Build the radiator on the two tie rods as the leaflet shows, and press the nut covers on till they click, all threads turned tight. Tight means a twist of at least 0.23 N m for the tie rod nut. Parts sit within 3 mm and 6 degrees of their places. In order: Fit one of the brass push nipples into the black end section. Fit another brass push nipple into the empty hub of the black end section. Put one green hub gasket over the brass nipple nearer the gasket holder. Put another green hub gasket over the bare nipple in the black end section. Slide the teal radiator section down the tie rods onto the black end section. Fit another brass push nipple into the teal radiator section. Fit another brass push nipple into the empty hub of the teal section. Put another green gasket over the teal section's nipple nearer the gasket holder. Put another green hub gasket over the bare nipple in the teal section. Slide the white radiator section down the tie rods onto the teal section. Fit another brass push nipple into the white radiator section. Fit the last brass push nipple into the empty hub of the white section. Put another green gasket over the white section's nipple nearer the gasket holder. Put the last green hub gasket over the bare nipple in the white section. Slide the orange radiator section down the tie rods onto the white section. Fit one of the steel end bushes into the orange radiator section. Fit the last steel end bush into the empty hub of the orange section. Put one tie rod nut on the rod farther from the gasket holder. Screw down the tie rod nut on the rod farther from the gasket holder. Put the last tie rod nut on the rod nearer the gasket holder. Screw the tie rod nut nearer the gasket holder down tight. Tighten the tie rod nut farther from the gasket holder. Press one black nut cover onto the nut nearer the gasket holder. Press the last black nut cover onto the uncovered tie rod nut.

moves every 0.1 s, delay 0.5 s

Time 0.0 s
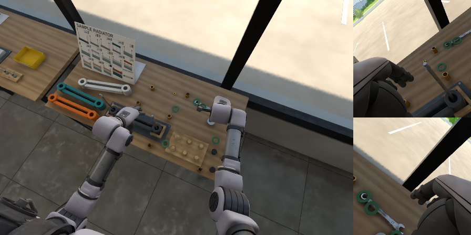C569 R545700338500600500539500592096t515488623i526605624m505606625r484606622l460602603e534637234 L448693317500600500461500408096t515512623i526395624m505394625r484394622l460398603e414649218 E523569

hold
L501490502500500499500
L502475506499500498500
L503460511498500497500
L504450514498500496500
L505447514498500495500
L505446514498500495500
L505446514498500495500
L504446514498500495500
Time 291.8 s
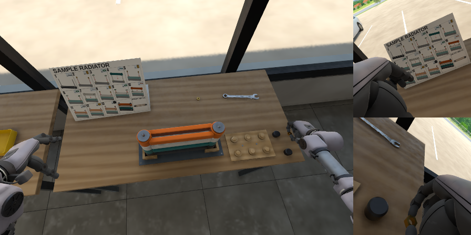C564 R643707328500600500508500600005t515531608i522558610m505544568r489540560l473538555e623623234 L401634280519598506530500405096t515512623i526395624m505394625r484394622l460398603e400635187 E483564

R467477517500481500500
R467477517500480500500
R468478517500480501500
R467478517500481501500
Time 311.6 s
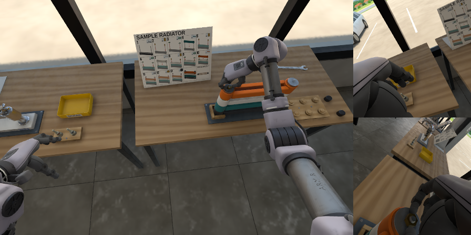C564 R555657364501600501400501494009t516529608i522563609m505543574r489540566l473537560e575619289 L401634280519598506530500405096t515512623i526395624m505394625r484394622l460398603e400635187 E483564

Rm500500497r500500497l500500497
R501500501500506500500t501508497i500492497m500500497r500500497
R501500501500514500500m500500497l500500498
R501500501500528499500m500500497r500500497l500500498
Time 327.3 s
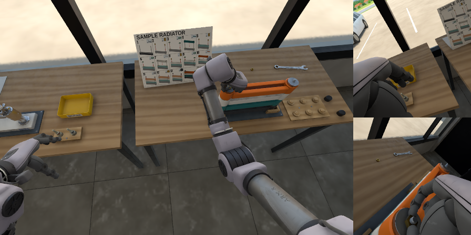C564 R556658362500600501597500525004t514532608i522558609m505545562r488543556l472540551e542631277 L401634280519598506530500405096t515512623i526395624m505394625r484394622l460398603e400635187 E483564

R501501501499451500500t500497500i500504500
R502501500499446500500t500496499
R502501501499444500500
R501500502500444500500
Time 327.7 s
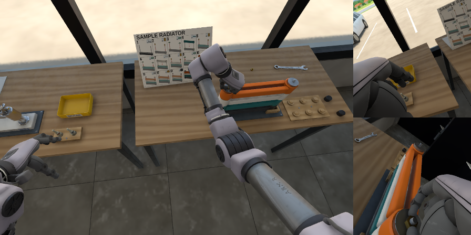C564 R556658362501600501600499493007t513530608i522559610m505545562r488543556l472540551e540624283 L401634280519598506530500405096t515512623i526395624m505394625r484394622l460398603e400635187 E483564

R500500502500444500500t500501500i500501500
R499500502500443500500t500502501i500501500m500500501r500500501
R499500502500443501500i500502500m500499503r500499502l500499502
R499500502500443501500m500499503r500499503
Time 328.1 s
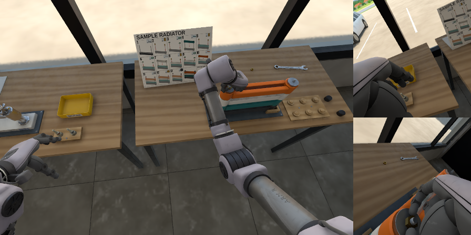C564 R556658362500600500585500553011t514528608i522562609m505545562r488543556l472540551e545636272 L401634280519598506530500405096t515512623i526395624m505394625r484394622l460398603e400635187 E483564

R499500501499443501500t501501500i500501500m500499504r500499503l500499503
R499501501499443501500
R499500501499442501500r500499502l500500502
R499500500499443501500i500500501l500500501
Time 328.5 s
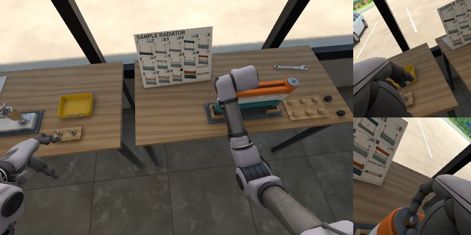C564 R556658363501600500521500598012t514527608i522563609m505545562r488543556l472540551e560642265 L401634280519598506530500405096t515512623i526395624m505394625r484394622l460398603e400635187 E483564

R498500500499444501500
R498500500499444501500
R498500499499451501500t501502501i500498501m500500507r500499506l500499505
R498500498499463500500t501504500i500496500
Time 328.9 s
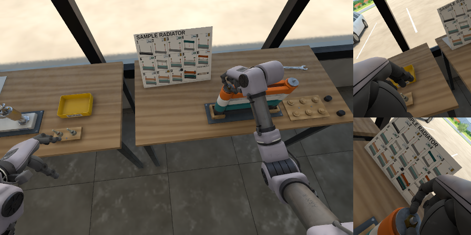C564 R556658364502600501443501582011t515529608i522564609m505544567r488542559l473538554e579636269 L401634280519598506530500405096t515512623i526395624m505394625r484394622l460398603e400635187 E483564

R499500499499480500500t500504500i499495500r500500504
R500501500500500500500t500503500i500495500
R501501500500519499500t500499500i500499500
R502501500500537499500t501502498i500497498m500500499r500500499l500500499
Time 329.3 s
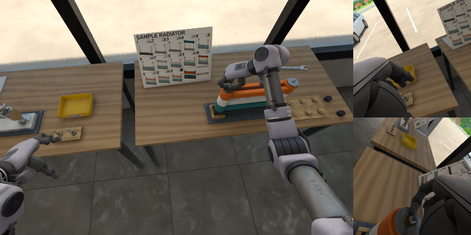C564 R555658364501600501401501516010t515529608i522564609m505544567r489541560l473538555e578624284 L401634280519598506530500405096t515512623i526395624m505394625r484394622l460398603e400635187 E483564

R502501500500550500500t501505497i500495496m500500497r500500497l500500497
R502501500501556501500t501507497i499493496
R502500499501558501500m500500497r500500497l500500497
R502500499501557501500t501508498i499492497m500500497r500500497
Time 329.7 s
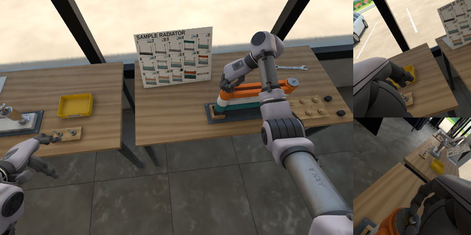C564 R555658364500600500401500484005t516531609i522560610m505544574r489540566l473538560e573616291 L401634280519598506530500405096t515512623i526395624m505394625r484394622l460398603e400635187 E483564

R502500499501557500500m500500497r500500497l500500498
R501500499501558500500m500500497r500500497l500500498
R501500498501557500500m500500497r500501497l500500498
R501500498501558500500
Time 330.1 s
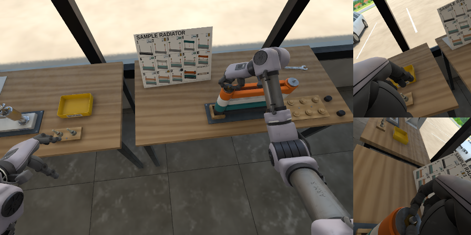C564 R555658364501600500411501546005t515532607i522559609m505544572r489540564l473538557e581629277 L401634280519598506530500405096t515512623i526395624m505394625r484394622l460398603e400635187 E483564

R501500498501557500500t503507497m500500497r500501498l500501498
R500500498500557499500
R500500498500558499500
R499500499500558499500m500501498r500501499l500501499
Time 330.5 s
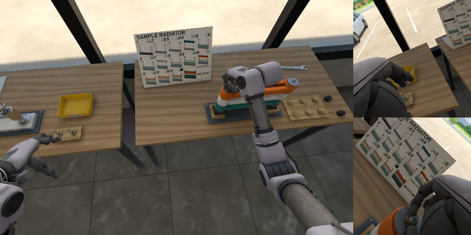C564 R556658363500600500470501596004t514532608i522559609m505544568r489540560l473538555e574639266 L401634280519598506530500405096t515512623i526395624m505394625r484394622l460398603e400635187 E483564

R499500499501557499500
R498500499501556500500
R498500499501551500500t502505499i500496498
R499500500500538499500t500501500i500499500m500500501
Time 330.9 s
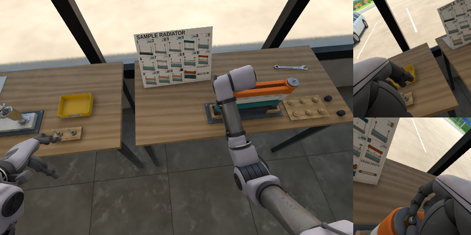C564 R556658362500600500549500587004t514532608i522559609m505544564r488541557l473538552e554641266 L401634280519598506530500405096t515512623i526395624m505394625r484394622l460398603e400635187 E483564

R499500500500523499500t500499500i500501500
R500500500500512500500
Rt501499500i500501500
Rt501498500i500501500
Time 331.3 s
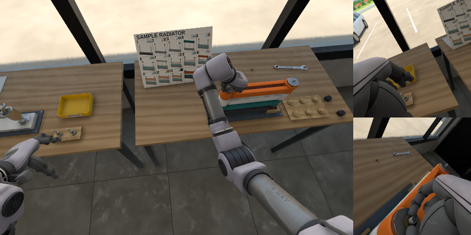C564 R556658362500600500597500525005t514531608i522559609m505545563r488542556l472539551e542631277 L401634280519598506530500405096t515512623i526395624m505394625r484394622l460398603e400635187 E483564

Rt501496500i500503500
Ri501504500
R500499500t500498500i500503500
R500490500t500501500i500501500
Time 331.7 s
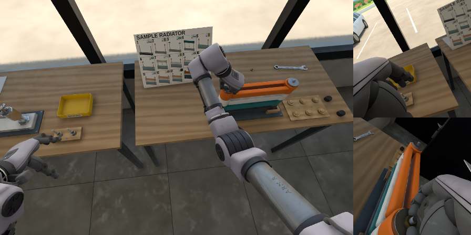C564 R555658362501600501599499487007t514530608i522560610m505545563r488542556l472539551e539623285 L401634280519598506530500405096t515512623i526395624m505394625r484394622l460398603e400635187 E483564

R501477500500499500500t501500500i500502500m500499502r500499503l500499502
R508473499500494500500t500499500i500503500m500499505r500499505l500499505
R518478497500489500500t500498500i500503500m500500506r500499505l500498505
R526489495499484500500m500500506r500499505l500499505
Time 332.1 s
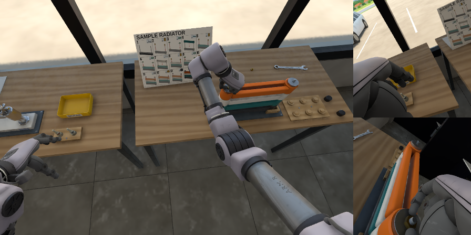C564 R556658362501600501599499487012t515527608i522563610m505545564r488542556l472539551e540623285 L401634280519598506530500405096t515512623i526395624m505394625r484394622l460398603e400635187 E483564

R529495496500482500500m500500505r500499505
R530499496500480500500m500499504l500500502
R530499495500480499500
R530499495500481499500t501500500m500500501l500500501
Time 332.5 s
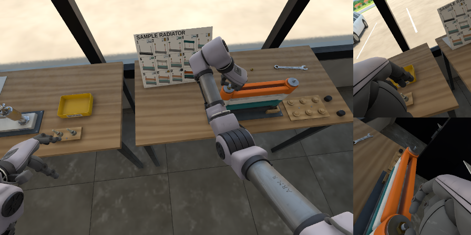C564 R557650362500600501600500490013t515527608i523566610m505544566r488541559l473538554e540622285 L401634280519598506530500405096t515512623i526395624m505394625r484394622l460398603e400635187 E483564

R530499495500481500500
R530499495500481500500
R530499495500480500500
R529499496500481500500
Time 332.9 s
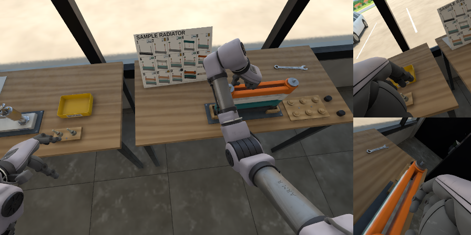C564 R568647360500600501599500515015t515525608i523567610m505544573r489540565l473537559e550630280 L401634280519598506530500405096t515512623i526395624m505394625r484394622l460398603e400635187 E483564

R529499496500481500500
R526499496500483500500
R521499496500486500500
R513499497500491500500
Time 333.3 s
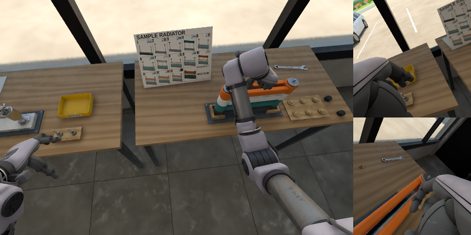C564 R582647358501600500589499545015t516525608i523567610m505543574r489540566l473537560e568636273 L401634280519598506530500405096t515512623i526395624m505394625r484394622l460398603e400635187 E483564

hold
hold
hold
hold
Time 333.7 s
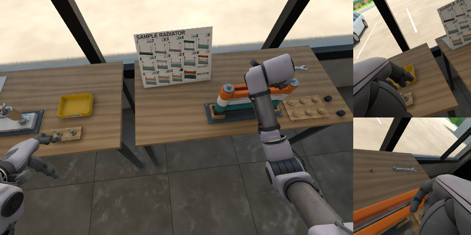C564 R592647356501600500577499564015t516525608i523567610m505544574r489540566l473537560e582636268 L401634280519598506530500405096t515512623i526395624m505394625r484394622l460398603e400635187 E483564

B501496503
B503488509
B506478517
B508468525
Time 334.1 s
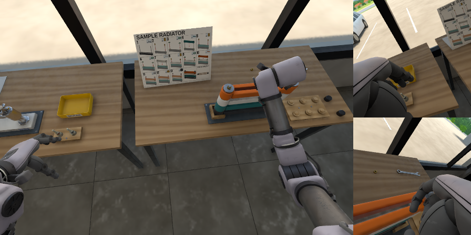C564 R595646355501600500571499570015t516525608i523567610m505544574r489540566l473537560e589635265 L401634280519598506530500405096t515512623i526395624m505394625r484394622l460398603e400635187 E483564

B511459532
B514450538
B516443544
B518438548
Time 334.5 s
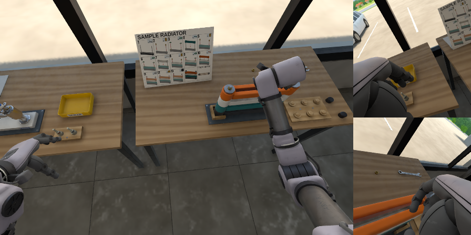C564 R595647355501600500571499570015t516525608i523567610m505544574r489540566l473537560e588635264 L401634280519598506530500405096t515512623i526395624m505394625r484394622l460398603e399635187 E483564

B519435551
B520431554
B520431554
B519433552
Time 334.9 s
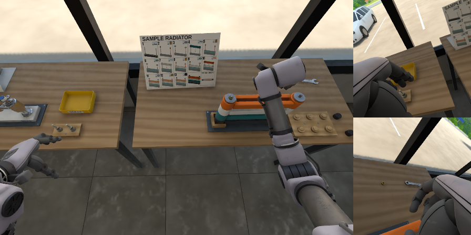C564 R595647355501600500571499570015t516525608i523567610m505544574r489540566l473537560e587635262 L401634280519598506530500405096t515512623i526395624m505394625r484394622l460398603e397635187 E483564

B519435550
B518438548
B516443544
B513451538
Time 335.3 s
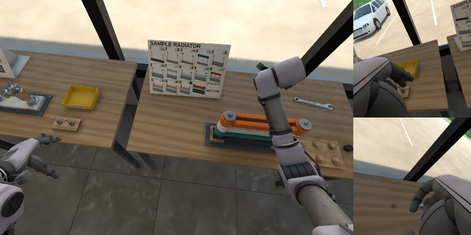C564 R595646355501600500571499570015t516525608i523567610m505544574r489540566l473537560e587635262 L401634280519598506530500405096t515512623i526395624m505394625r484394622l460398603e396635187 E483564

B511459533
B509467526
B507477518
B504487510
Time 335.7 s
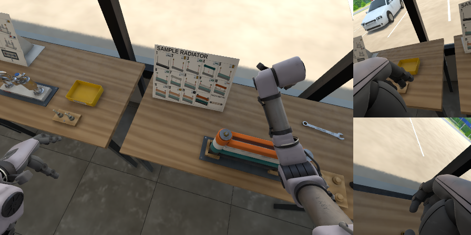C564 R595646355501600500571499570015t516525608i523567610m505544574r489540566l473537560e587635262 L401634280519598506530500405096t515512623i526395624m505394625r484394622l460398603e397635187 E483564

hold
hold
hold
hold
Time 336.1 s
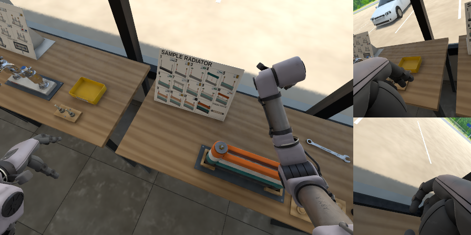C564 R595646355501600500571499570015t516525608i523567610m505544574r489540566l473537560e588635264 L401634280519598506530500405096t515512623i526395624m505394625r484394622l460398603e399635187 E483564

hold
R506511494500495500500
R513523487500490500500
R519532481500486500500
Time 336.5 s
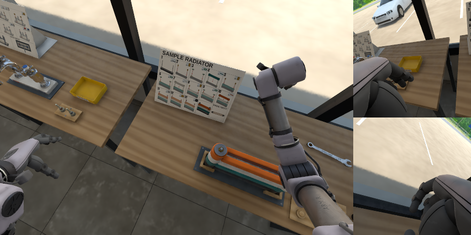C564 R595646355501600500571499570015t516525608i523567610m505544574r489540566l473537560e589635265 L401634280519598506530500405096t515512623i526395624m505394625r484394622l460398603e400635187 E483564

R521536479500484500500
R522539478500483500500
R523540478500482501500
R523540478500482501500
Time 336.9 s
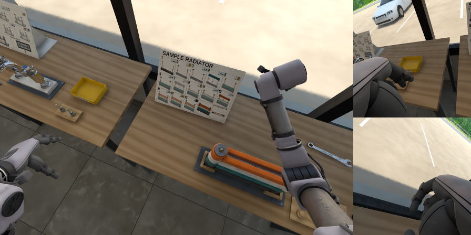C564 R597649354501600500568499573015t516525608i523567610m505544574r489540566l473537560e591635263 L401634280519598506530500405096t515512623i526395624m505394625r484394622l460398603e400635187 E483564

R523539478500483501500
R523539478500483501500
R523540478500482500500
R523540478501482500500
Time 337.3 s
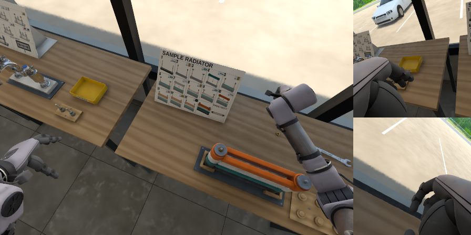C564 R606665345501600500549499587015t516525608i523567610m505544574r489540566l473537560e611631247 L401634280519598506530500405096t515512623i526395624m505394625r484394622l460398603e400635187 E483564

R523540478501483500500
R524540478500483500500
R523539479500483500500
R519532482500485501500
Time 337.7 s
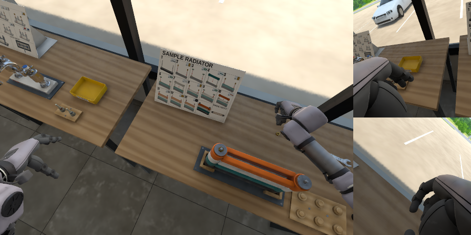C564 R616683335501600500523500597015t516525608i523567610m505544574r489540566l473537560e627618232 L401634280519598506530500405096t515512623i526395624m505394625r484394622l460398603e400635187 E483564

R515526485500488500500
R508514493
R502506497500498500500
R500500500
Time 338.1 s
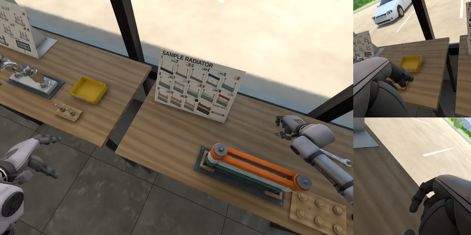C564 R625698327501600500501500600015t516525608i523567610m505544574r489540566l473537560e629617228 L401634280519598506530500405096t515512623i526395624m505394625r484394622l460398603e400635187 E483564

hold
R501500502
R504507508
R508513516
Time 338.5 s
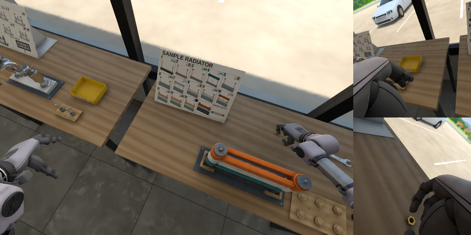C564 R630707322500600501487499599015t516525608i523567610m505544574r489540566l473537560e628618227 L401634280519598506530500405096t515512623i526395624m505394625r484394622l460398603e400635187 E483564

R510519520
R509520519500501500500
R506521512
R502519506
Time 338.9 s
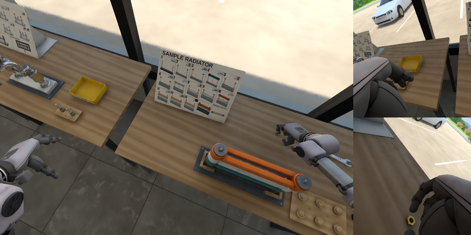C564 R630707323500600500487500599015t516525608i523567610m505544574r489540566l473537560e628618228 L401634280519598506530500405096t515512623i526395624m505394625r484394622l460398603e400635187 E483564

R501512501
hold
hold
Rt499501501i500499501
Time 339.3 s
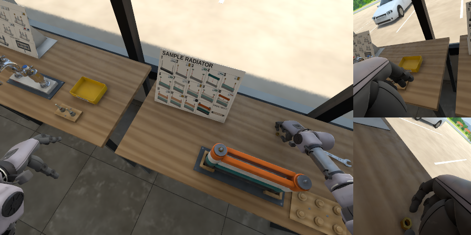C564 R634715330500600500488500599015t516525608i523567610m505544574r489540566l473537560e620626236 L401634280519598506530500405096t515512623i526395624m505394625r484394622l460398603e400635187 E483564

Rt499505501i499496501
hold
Ri500495500
Rt500502500i499495500
Ri499495500
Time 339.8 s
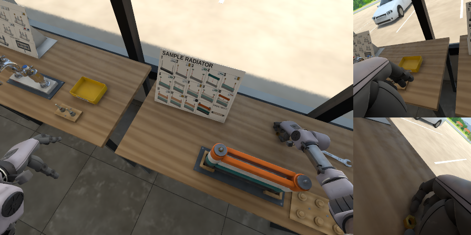C564 R634719331500600501488499599015t516525608i523567609m505544574r489540566l473537560e616629241 L401634280519598506530500405096t515512623i526395624m505394625r484394622l460398603e400635187 E483564

Rt500502500i499495500
Rt500500499i500499499
Rt501502499i500498498m500500497r500500498l500500498
Rt501503499r500500497
